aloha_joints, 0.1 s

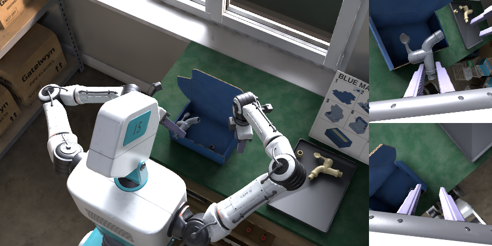R joints 129 33 -125 100 121 -74 106, 458 -171 932, 0 2 -100, -81 -59 -1, 49. L joints 68 52 -66 127 84 -64 59, 407 50 896, 19 -60 -77, -25 -79 55, 28. Torso joints 276. Base. Camera -399 -509 2549, 44 29 -85, 50 -86 -3
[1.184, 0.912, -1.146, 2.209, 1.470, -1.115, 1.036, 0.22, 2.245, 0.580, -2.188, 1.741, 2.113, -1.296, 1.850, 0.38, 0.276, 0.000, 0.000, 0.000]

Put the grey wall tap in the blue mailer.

[1.336, 0.714, -1.230, 2.092, 1.401, -1.370, 1.183, 0.00, 2.167, 0.679, -2.167, 1.696, 2.022, -1.336, 1.659, 0.38, 0.277, 0.000, 0.000, 0.000]
